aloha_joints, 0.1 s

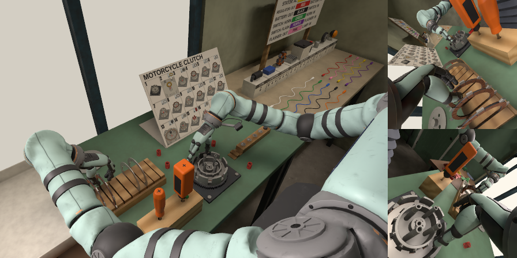R joints 39 23 -30 86 -132 88 102, 461 -30 92, 0 17 -99, 0 99 17, 58, tips 13 -9 104, 13 87 105, 5 36 63. L joints 50 31 -5 56 110 -122 -40, 554 264 123, 0 0 -100, 0 100 0, 17, tips 13 -24 105, 20 -54 105, 5 -54 105. Torso joints 301. Base. Camera 77 412 709, 52 -56 -65, -70 -72 6
[0.867, 0.535, -0.090, 0.975, 1.925, -2.128, -0.692, 0.22, 0.013, -0.024, 0.105, 0.020, -0.054, 0.105, 0.005, -0.054, 0.105, 0.681, 0.395, -0.521, 1.504, -2.301, 1.539, 1.776, 0.72, 0.013, -0.009, 0.104, 0.013, 0.087, 0.105, 0.005, 0.036, 0.063, 0.301, 0.000, 0.000, 0.000]

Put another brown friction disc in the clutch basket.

[0.867, 0.535, -0.090, 0.975, 1.925, -2.128, -0.692, 0.12, 0.012, -0.030, 0.104, 0.020, -0.050, 0.105, 0.005, -0.050, 0.105, 0.681, 0.395, -0.521, 1.504, -2.301, 1.539, 1.776, 0.72, 0.013, -0.009, 0.104, 0.013, 0.087, 0.105, 0.005, 0.036, 0.062, 0.301, 0.000, 0.000, 0.000]
